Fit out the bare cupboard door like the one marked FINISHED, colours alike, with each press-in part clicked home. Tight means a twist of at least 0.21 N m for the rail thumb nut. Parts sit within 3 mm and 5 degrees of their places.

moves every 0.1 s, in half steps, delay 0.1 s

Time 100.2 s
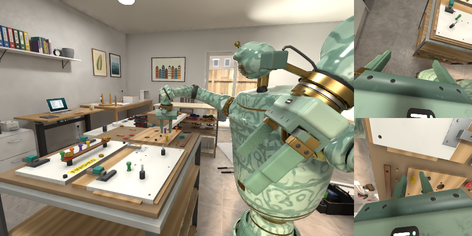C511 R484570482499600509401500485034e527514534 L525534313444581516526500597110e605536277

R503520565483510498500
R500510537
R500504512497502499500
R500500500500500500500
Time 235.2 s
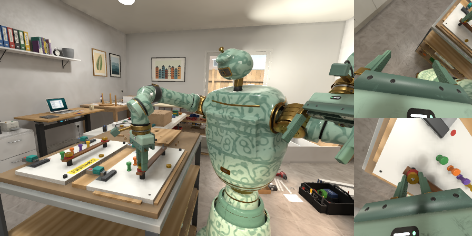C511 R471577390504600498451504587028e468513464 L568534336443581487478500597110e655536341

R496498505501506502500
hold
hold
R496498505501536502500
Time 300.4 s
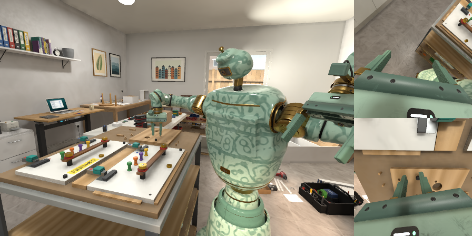C511 R470576491500600499400500500031e487532562 L568534336443581487478500597110e655536341

R492514523503488501500
R498506508
hold
hold
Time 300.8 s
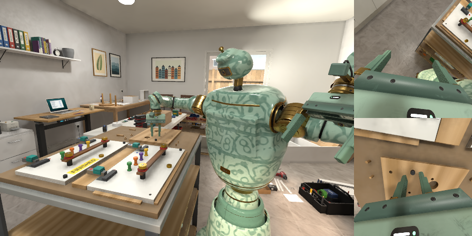C511 R467579497500600500400500490031e491536565 L568534336443581487478500597110e655536341

R502510499
R502520499
R502526499
R500524500497500499500
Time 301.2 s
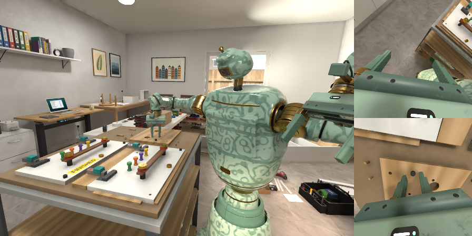C511 R468581496500600500400500490031e491536565 L568534336443581487478500597110e655536341

R500516500
R500510500500500500500
hold
hold
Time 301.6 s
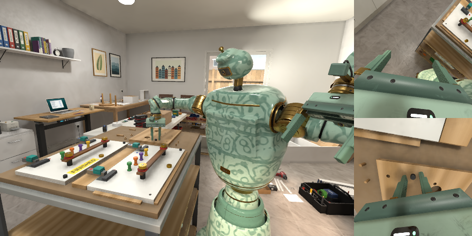C511 R468585496500600499400500490031e492537565 L568534336443581487478500597110e655536341

hold
R501500502500500500469
hold
hold
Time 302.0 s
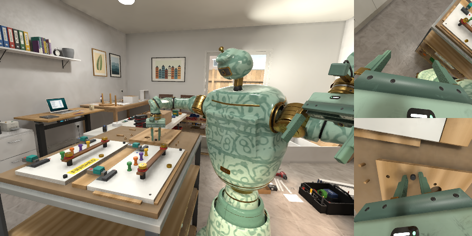C511 R468585496500600499400500490013e492537565 L568534336443581487478500597110e655536341

hold
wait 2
R500472500
R500444493
R503438466
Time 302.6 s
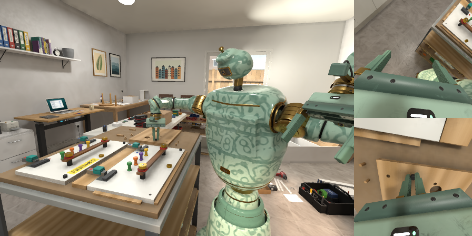C511 R468583496500600499400500491011e492536565 L568534336443581487478500597110e655536341

R504446435
R507464408
R510480393e423428415 Le499500498
R510490386
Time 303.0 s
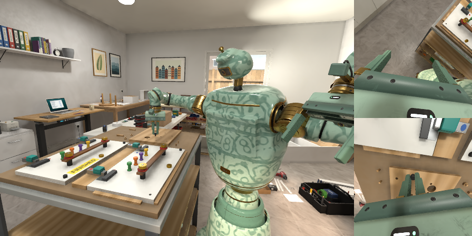C511 R469572484501600500400501490011e481527556 L568534336443581487477500597110e655536341

R508490385
R508492382
R509492384
R509492384
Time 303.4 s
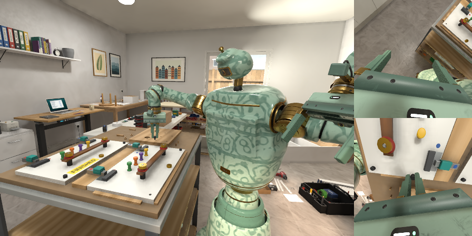C511 R471571460501600500401501490011e467513533 L568534336443581487477500597110e655536341

R508492382
R508492382
R508492382
R508492382
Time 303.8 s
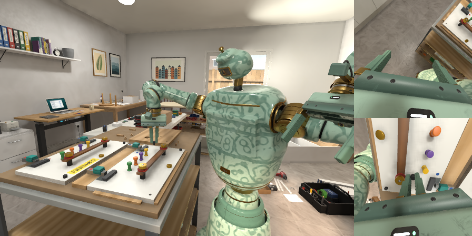C511 R474569435502600500401502490011e462507508 L568534336443581487477500597110e655536341

R508492385
R508492385
R508490385
R508492385
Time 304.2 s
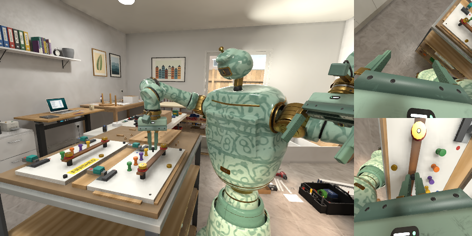C511 R477568411503600500401503490011e464505484 L568534336443581487477500597110e655536341

R508492385
R507496383
R506504386
R505528393
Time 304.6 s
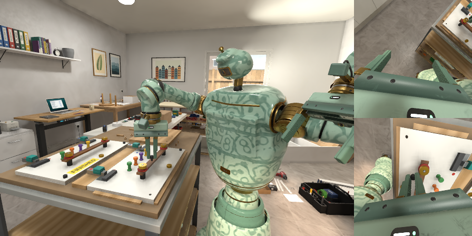C511 R480567387504600500401504490011e473508460 L568534336443581487477500597110e655536341

R503548406
R501560437e549548437
R498560469
R495538491
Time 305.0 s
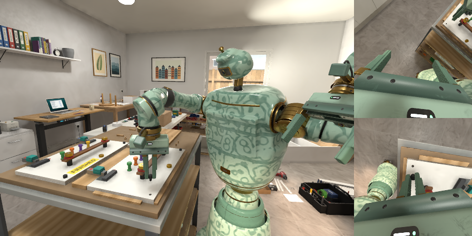C511 R482576368504600500401504490011e486518442 L568534336443581487477500597110e655536341

hold
hold
hold
R501508502
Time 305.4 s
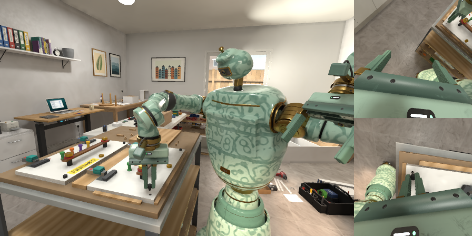C511 R482580367504600499401503490011e486520440 L568534336443581487478500597110e655537341

R503516501
R503518501
R501514502
R501512502
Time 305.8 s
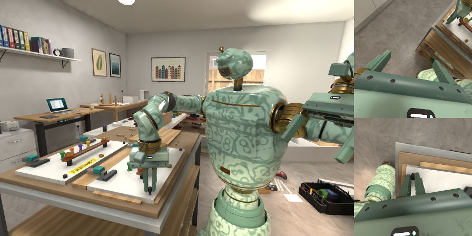C511 R482583367504600499401503490011e486522440 L568534336443581487478500597110e655537341

R501510502
R500506500
hold
hold
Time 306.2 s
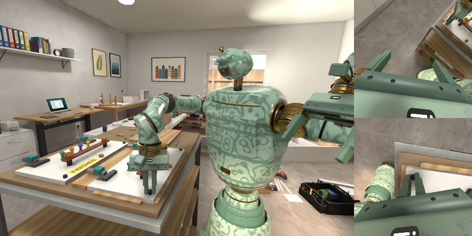C511 R482585367504600499401503490011e486523440 L568534336443581487478500597110e655537341

hold
R501508502
R501518502
R501522502
R500526500
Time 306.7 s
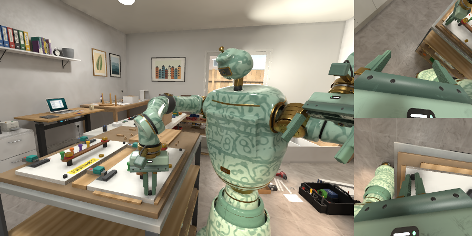C511 R482586367503600498401503490011e486524440 L568534336443581487478500597110e655536341

R500528500
hold
hold
R499512503
R499498503
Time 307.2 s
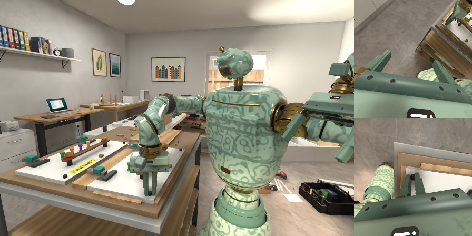C511 R482587367503600498401503490011e486524440 L568534336443581487478500597110e655537341

R499496503
hold
hold
hold
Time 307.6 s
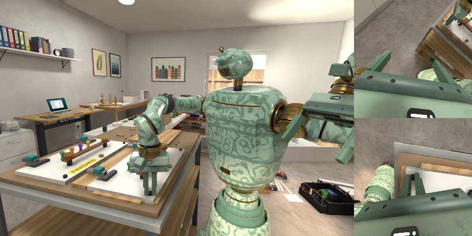C511 R482587367504600498401504490011e485524441 L568534336443581487478500597110e655537341

R498496501500500500514
hold
hold
R503498501
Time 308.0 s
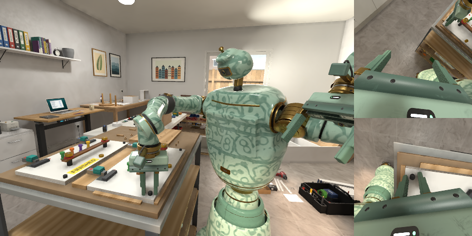C511 R482586367504600498401504490025e485524441 L568534336443581487478500597110e655536341

R503494501
R501470502
R499442503500500500535
R500416507
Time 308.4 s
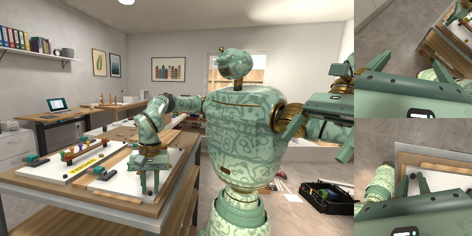C511 R482584367504600499401503490025e485522441 L568534336443581487478500597110e655537341

R498402517500500500540
R495394531500500500540
R492402546500500500527
R488418567
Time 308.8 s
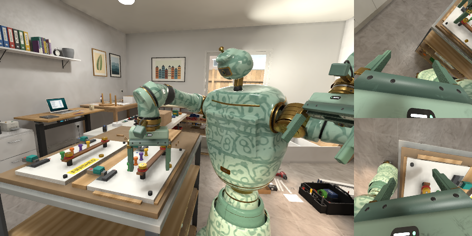C511 R481565370503600498401503490100e484512444 L568534336443581487478500597110e655537341

R485436582
R485454578
R488470563
R494486534
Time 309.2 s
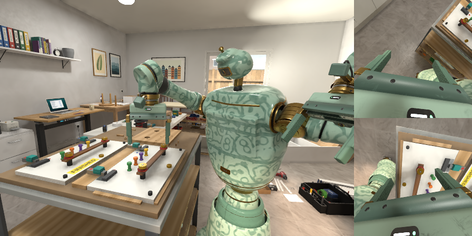C511 R478550385503600498401502489110e476502459 L568534336443581487478500597110e655537341

R498494513
hold
hold
R501500502
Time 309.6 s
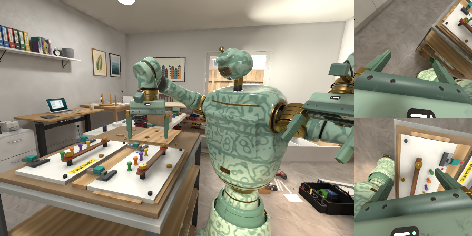C511 R477548389503600498401503489110e474500463 L568534336443581487478500597110e655537341

hold
hold
hold
hold
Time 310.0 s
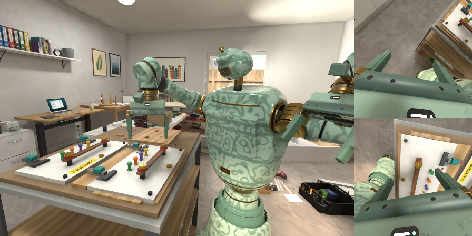C511 R477548389503600498401503489110e474500463 L568534336443581487478500597110e655537341

hold
hold
hold
hold
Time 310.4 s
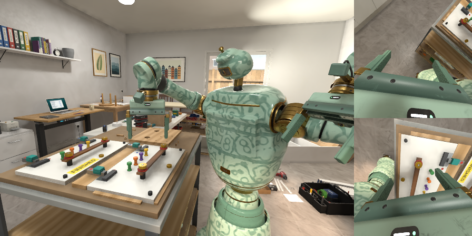C511 R477548389503600498401503489110e474500463 L568534336443581487478500597110e655537341

done
